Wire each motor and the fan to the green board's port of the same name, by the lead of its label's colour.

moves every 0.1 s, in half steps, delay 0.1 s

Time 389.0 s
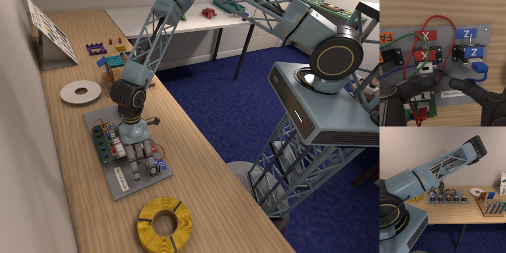C546 R467674376505600493544492411022t500476658i530624657m500521660r470624658e512531457

R500532500
R500526500
R500516500
R502510499t500501500
Rt500501499
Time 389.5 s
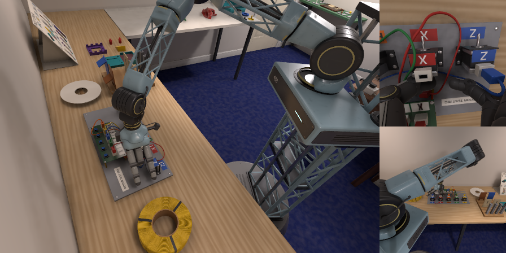C546 R467680376504600493544492411022t500476658i530625657m500521660r470625657e510536456

hold
hold
R498504496500504500500e498504496
R496506491503510501500e496506491
R490510485504516503500i500499501e491502476
R489512481504522503500e488502470
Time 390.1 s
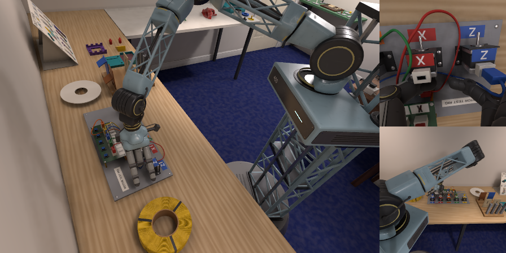C546 R467681375504600493541492409021t500477657i530625656m500521660r470625657e510537455

R488514484504522503500
R492516488504516503500
R495514494503508501500
R498514496502504499500i500501500
R500510500t500499501
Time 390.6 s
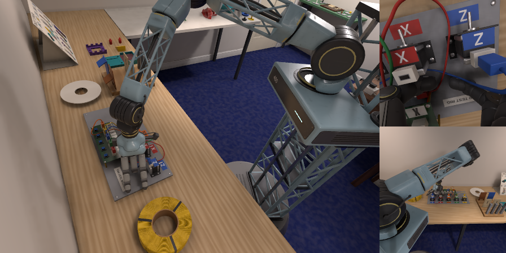C546 R465685372502600496527495404021t500477657i530624657m500521660r470625657e507538449

R500506500
hold
R500504500
hold
hold
Rt500503501m500496500
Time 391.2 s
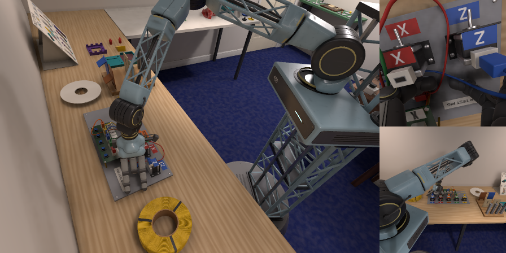C546 R465686372502600496526496404021t500477657i530624658m500521660r470625657e506539448

Rt500504501m500495500
Rm500495500
Rt500504501m500495500
Rm500495500
Rt500503501m500495500
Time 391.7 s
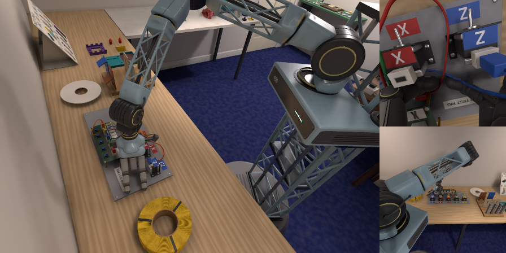C546 R464686372502600497526496404011t500481658i530624658m500515660r470625657e506539448

Rt500503500m500494499
Rt500504500m500494500
Rt500504500m500495500
Rt500504500m500495500
Rm500495500
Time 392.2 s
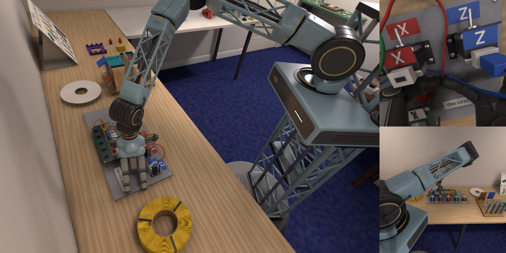C546 R464686372502600496526496404000t500485658i530624658m500508660r470625657e506539448

Rt500504500m500495499
Rt500499500m500498499
Rt500502499i500500499m500496497r500499501
Rt500504498i500497503m500493496r500495504
R501502502t500505498i500493506m500491495r500493506
R501502502i500492506r500493506
Ri500491507r500492506
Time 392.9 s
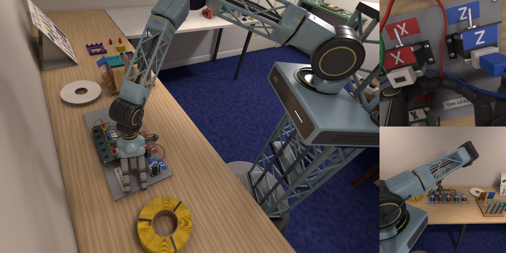C546 R464686372502600496526496404000t500486657i530620661m500506660r470621660e507539448

Ri500492505r500492506
Ri500492505r500492506
R500502500i500494504r500492505
Ri500492505r500492505
Ri500492505
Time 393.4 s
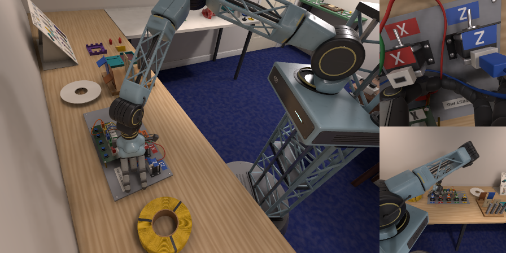C546 R465686371502600495526495404000t500486657i530611668m500505660r470612667e507539449

Ri500492505r500492505
Ri500492505r500492505
Rr500492505
R500504504r500492505
hold
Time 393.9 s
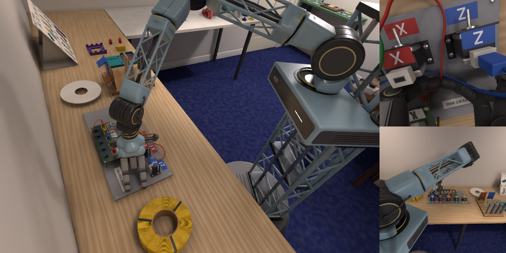C546 R465686371503600494526494404000t500486657i530608670m500505660r470609669e507539449

hold
hold
R499502503r500494504
R499500503
R499498503r500495503
R501494502r500497501
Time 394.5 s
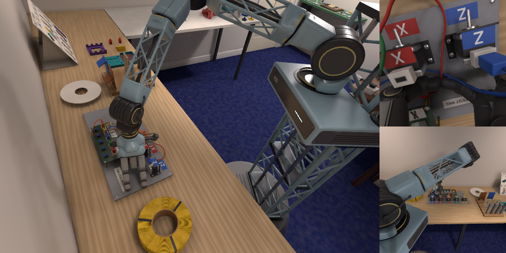C546 R465685371503600494526494404000t500486657i530607671m500505660r470607671e507539450

R502490499r500498501
R504488498r500496502
R505486497i500498501r500495503
R505486497i500498501
R504490498
